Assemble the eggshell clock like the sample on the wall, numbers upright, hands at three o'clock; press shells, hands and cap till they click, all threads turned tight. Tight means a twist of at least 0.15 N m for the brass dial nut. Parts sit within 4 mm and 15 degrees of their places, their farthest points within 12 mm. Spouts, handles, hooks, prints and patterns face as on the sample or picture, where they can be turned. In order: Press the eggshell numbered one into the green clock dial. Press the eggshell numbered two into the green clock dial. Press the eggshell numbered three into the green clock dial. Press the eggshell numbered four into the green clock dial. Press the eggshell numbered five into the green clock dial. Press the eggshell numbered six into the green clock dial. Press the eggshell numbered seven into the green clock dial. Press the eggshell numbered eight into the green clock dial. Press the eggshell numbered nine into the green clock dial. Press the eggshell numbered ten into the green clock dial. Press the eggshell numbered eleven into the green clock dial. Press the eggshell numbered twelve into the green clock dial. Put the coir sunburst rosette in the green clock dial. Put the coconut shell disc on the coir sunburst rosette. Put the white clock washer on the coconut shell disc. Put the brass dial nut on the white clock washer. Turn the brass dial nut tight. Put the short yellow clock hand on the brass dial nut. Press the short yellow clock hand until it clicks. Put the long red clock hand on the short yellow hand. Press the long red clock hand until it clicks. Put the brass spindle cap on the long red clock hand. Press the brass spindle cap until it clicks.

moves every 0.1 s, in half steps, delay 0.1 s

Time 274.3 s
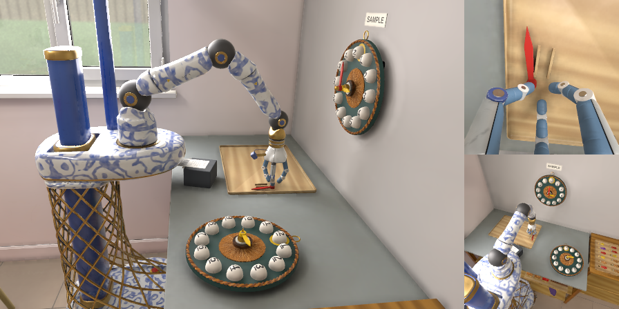C522 R545660570500600499526501597028t500478647i519511647m481512647e491538559

R505502518t500501500
R505502520
R505502518
R502502514
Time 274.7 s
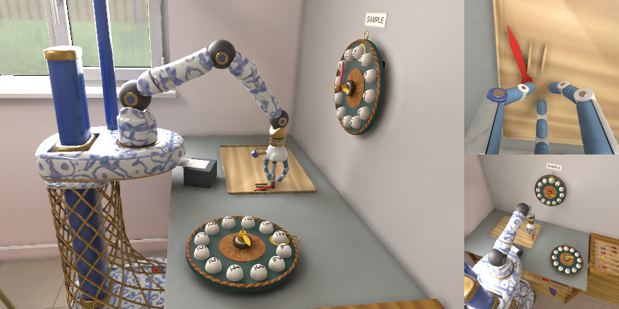C522 R546660573500600499526501597028t500478647i519511647m481512647e491539561

R500500508
R500494504
R500488500
R498486490
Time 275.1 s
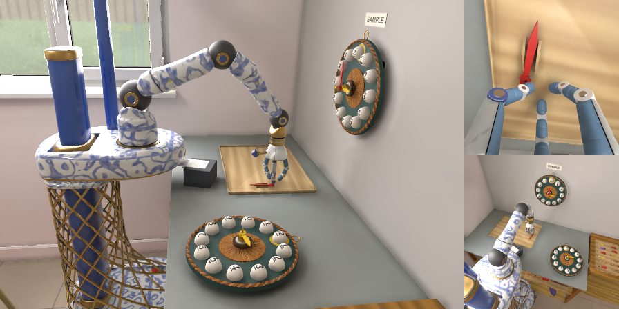C522 R546660575500600500526500597028t500478647i519511647m481512647e491538561

R495488480
R493496476
R495500476
R498500486
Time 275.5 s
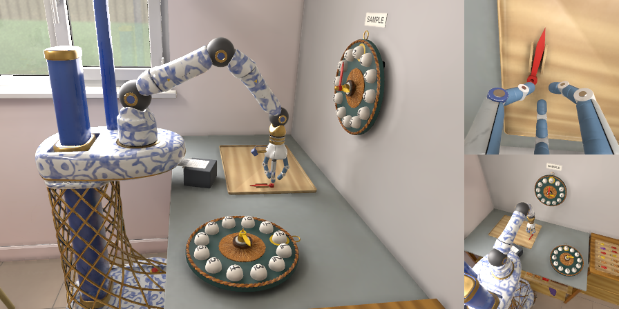C522 R545658571500600500526500597028t500478647i519511647m481512647e490536558

R498500496
hold
hold
R494504488
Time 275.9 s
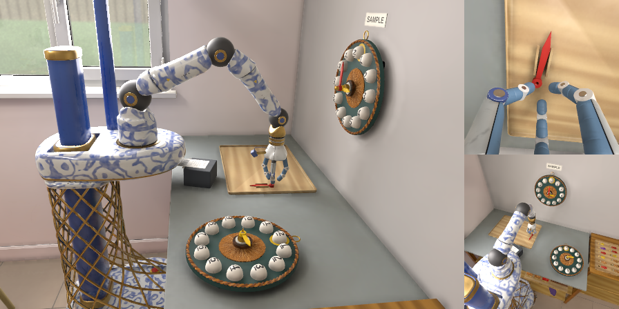C522 R545658570500600500526500597028t500478647i519511647m481512647e490536558

R487508480
R490514486
R496518496
R500516500
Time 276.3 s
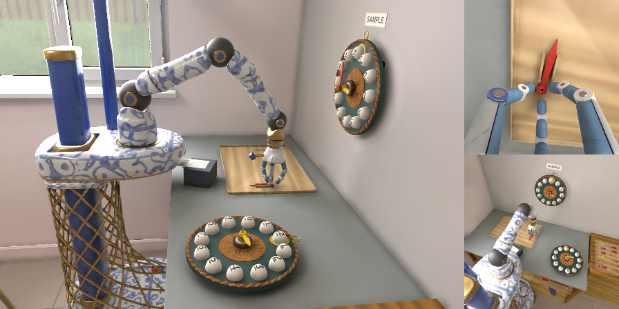C522 R543661567500600500526500597028t500478647i519511647m481512647e490536557

R500514498
Ri501501501
R502512498
Ri502501503
